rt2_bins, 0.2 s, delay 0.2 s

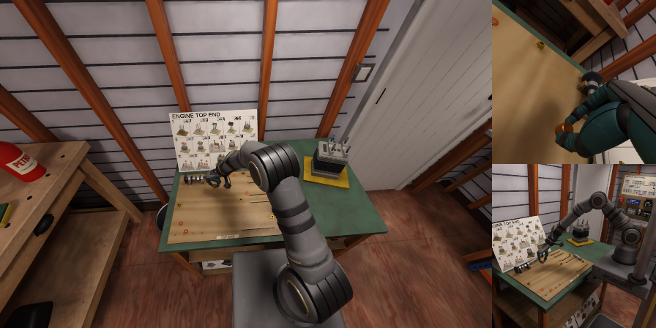R 483 271 62, 1 0 -100, 32 95 0, 5, tips 13 27 104, 13 51 105, 5 38 53. Base. Camera 17 155 745, 65 -4 -76, -6 -100 0

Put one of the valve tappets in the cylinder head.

0 134 88 144 128 128 100 255 128 128 128 128 128 128 128 128 128 128 128 128
